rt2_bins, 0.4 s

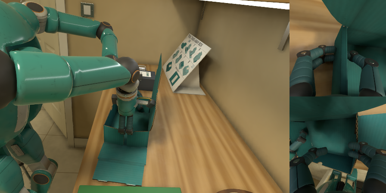R 489 -77 73, 7 38 -92, -2 -93 -38, 47, tips 0 -32 130, 12 31 131, -12 32 131. L 533 109 27, 67 -17 -73, -3 -98 19, 9, tips 0 14 130, 12 -11 129, -12 -14 129. Base. Camera 516 -632 466, 2 89 -46, 99 3 11

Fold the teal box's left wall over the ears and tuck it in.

0 128 128 128 128 128 128 152 128 128 128 128 128 128 128 127 128 128 129 123 153 108 130 255 128 128 128 128 128 128 128 128 128 128 128 128
